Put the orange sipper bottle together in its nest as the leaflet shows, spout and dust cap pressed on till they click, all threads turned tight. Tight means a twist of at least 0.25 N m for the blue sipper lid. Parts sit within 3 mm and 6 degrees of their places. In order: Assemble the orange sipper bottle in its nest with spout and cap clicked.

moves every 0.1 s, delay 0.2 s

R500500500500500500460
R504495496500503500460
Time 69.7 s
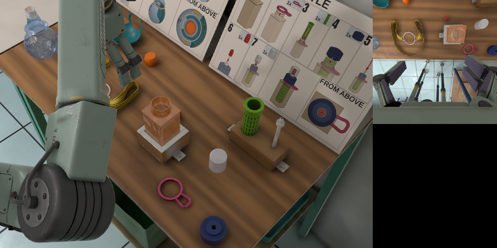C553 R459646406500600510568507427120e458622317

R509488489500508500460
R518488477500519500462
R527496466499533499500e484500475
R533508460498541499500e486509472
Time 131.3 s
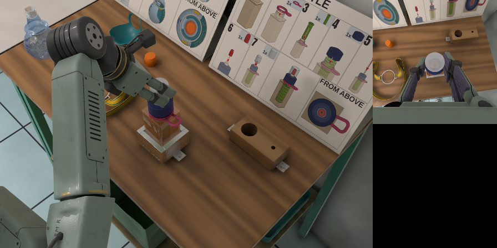C553 R482663402546582534559500419038e456647298

R500510500
hold
hold
R501503500
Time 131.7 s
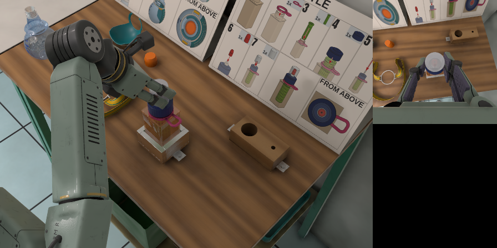C553 R482664402547581534559501419038e455648297

R501497500
R501496501
hold
hold
hold
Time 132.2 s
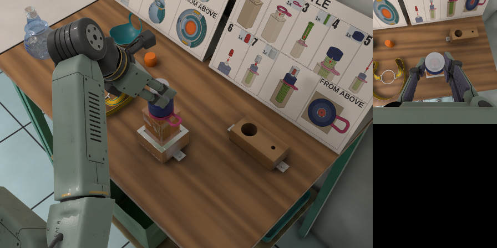C553 R482663402546582534559501419038e455647298

R500502499
R500504499500500500515
R500504500
hold
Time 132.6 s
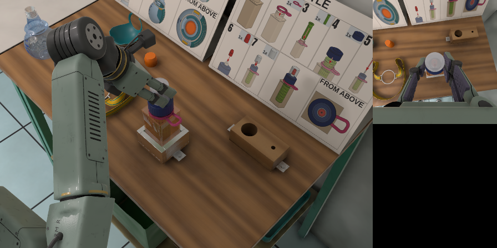C553 R482663402546582534559500419038e455647298

hold
hold
hold
R498498499500500500526
R493489495
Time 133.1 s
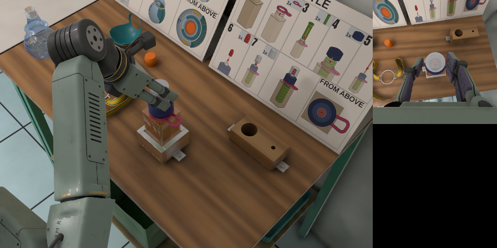C553 R482664402546582534559500419053e455648297

R486477489
R478468483
R471465478
R469469477
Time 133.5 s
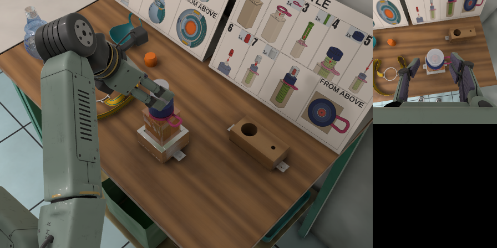C553 R478658399546582534559500419073e454646296

R471477479
R481487486
R492495494
hold
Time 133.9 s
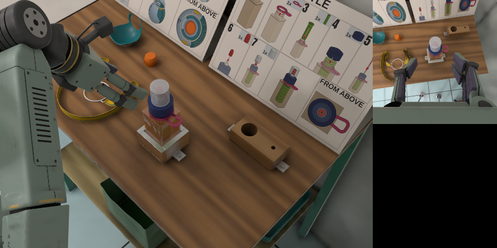C553 R466646390546582534559500419080e447641292

hold
hold
hold
hold
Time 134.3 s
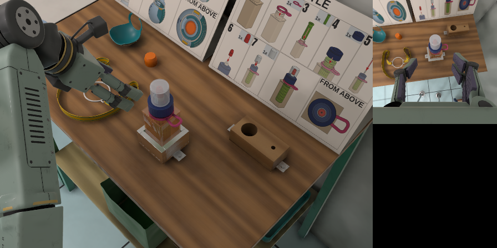C553 R465645389546582534559500419080e446640291

hold
hold
hold
hold
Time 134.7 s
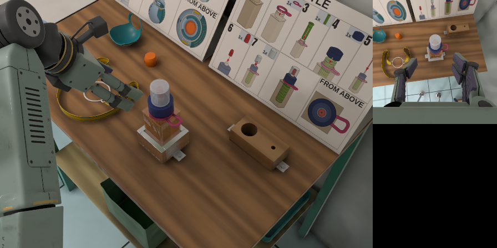C553 R465645389546582534559500419080e446640291

done
